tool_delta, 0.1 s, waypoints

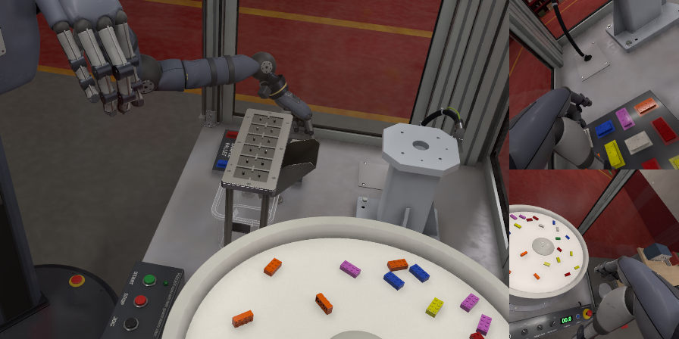R -151 343 587, 0 100 0, 68 0 -73, 96, tips 15 -12 123, 21 106 124, 4 106 125, -13 107 122, -28 104 102. L 160 940 1317, -2 99 -11, -99 0 13, 74, tips 15 15 122, 15 -103 124, 6 -44 74, -10 -40 66, -21 -39 60. Base. Camera 1721, 4 62 78, 100 -6 0

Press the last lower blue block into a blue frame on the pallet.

R498499499500500500500 L518577425500492499498t500497501i500497499m500500499r500500500l500500499 B500500500
